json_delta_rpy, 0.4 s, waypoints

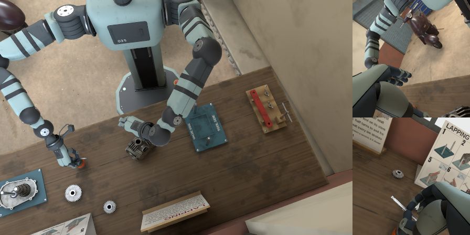R 538 -285 112, 0 37 -93, 100 -2 -1, 0, tips 15 31 91, 16 44 91, 6 36 57, -8 35 51. L 475 -21 266, -10 -14 -98, 58 80 -17, 81, tips 13 10 103, 18 -89 104, 3 -90 105, -11 -90 102. Base. Camera 802 117 1335, -31 2 -95, 12 99 -2

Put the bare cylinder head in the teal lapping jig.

{"right": {"position": {"x": -0.1, "y": 0.0, "z": 0.2}, "thumb": {"thumb_x": 0.9, "thumb_y": 2.0, "thumb_z": -1.9}, "index": {"index_x": 0.0, "index_y": -1.0, "index_z": -1.0}, "middle": {"middle_x": -0.1, "middle_y": 0.0, "middle_z": 0.4}, "ring": {"ring_x": 0.0, "ring_y": 0.1, "ring_z": 0.0}}, "left": {"position": {"x": 25.5, "y": -11.8, "z": -72.1}, "rotation": {"roll": 7.2, "pitch": -5.0, "yaw": -11.7}}, "base": {"forward": -0.1, "left": -0.2, "turn_left": 0.0}}
